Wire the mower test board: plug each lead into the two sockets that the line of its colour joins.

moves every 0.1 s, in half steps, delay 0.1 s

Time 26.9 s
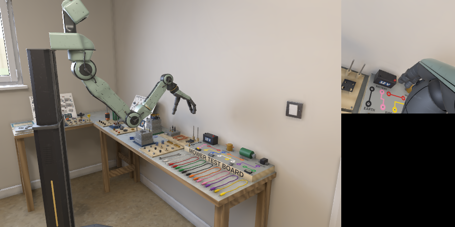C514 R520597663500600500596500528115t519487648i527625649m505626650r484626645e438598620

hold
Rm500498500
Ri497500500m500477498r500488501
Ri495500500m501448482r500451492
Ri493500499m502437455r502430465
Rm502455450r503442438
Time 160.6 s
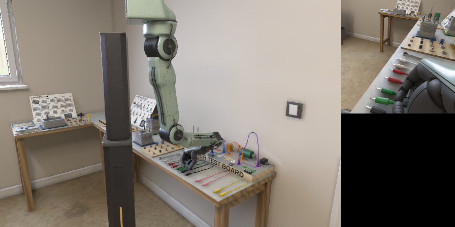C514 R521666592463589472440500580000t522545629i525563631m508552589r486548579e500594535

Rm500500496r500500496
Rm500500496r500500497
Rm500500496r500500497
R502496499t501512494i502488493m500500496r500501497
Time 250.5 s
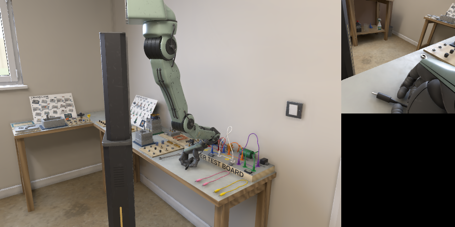C514 R526672601483591462408500540004t523540628i524574630m508552589r486548580e515586556

Rt500505498i501494498m500500496r500500496
Rr500500496
Rt499502500m500500496r500500497
Ri500500501m500500496r500500497
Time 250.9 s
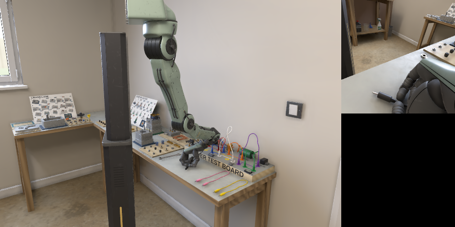C514 R526672601483591462408500540000t523544626i525568628m508552585r486548575e515586556

Rm500500496r500501497
Rt499495503i499505502m500500507r500500506
Rt499499502i500500502
Rt499503502i500497502
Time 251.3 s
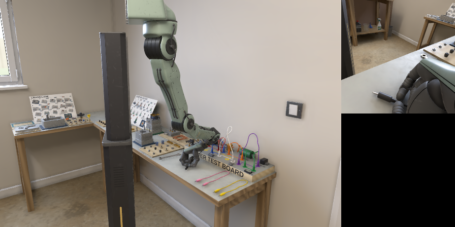C514 R526672602483591462408500540000t523544627i525570630m508552588r486548578e515586556

R499502498i500496501
Rt499504501i500495500
Rt499504501i500495500
Ri501495499
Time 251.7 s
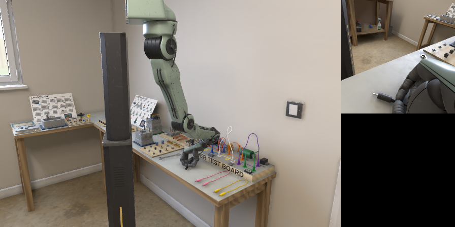C514 R526672602483591462408500540000t523547629i525565631m508552590r486549580e515586556

Rt499501500i500499499
Rt500503498i501496497m500500499r500500499
R499502498t500506497i501492496m500500496r500500496
R499488498t501509495i502490494
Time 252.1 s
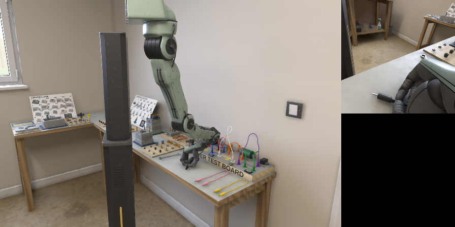C514 R526672601483591462408500540000t523547629i525565631m508552588r486549579e515586556

R499474498i502490495m500500496r500500496
R499466498t500507497i501492496m500500496r500500497
R500470500t500505498i501494497m500500496r500500497
R500484500t500504498i501495497m500500496r500501497
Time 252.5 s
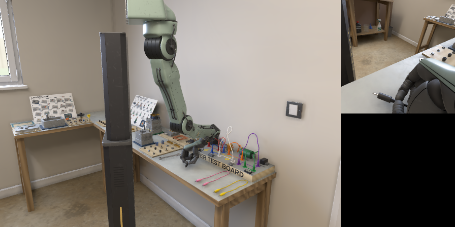C514 R526665601484591462408500540000t523547629i525564631m508552583r486549574e513588554

Ri501495497m500500496r500501497
Rm500500496r500501497
Rr500501497
Rm500501498
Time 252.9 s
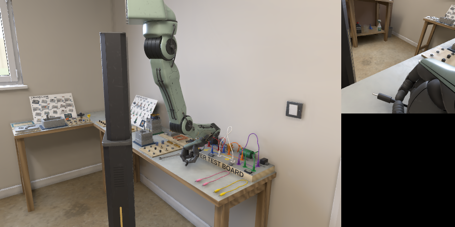C514 R526665601483591461408500540000t523547629i525564631m509552578r486550570e513588554

R499494503502502499500t500506497i501493496r500501499
R503474512506506491500t501510495i502490494m500501500
R507456524513512483500t501512493i502488492
R512446539520518476500t501514492i503486491m500500499r500501499
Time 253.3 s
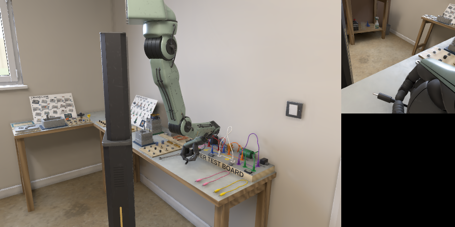C514 R527660605488594467411504544000t524547629i527564631m508554577r486551569e509590550

R517442551525520471500t501517490i502483489
R523446568525522468500t501520488i500482488
R528452584527524467500t502522486i503480485m500501499
R528460593529524466500t503524484i505478483
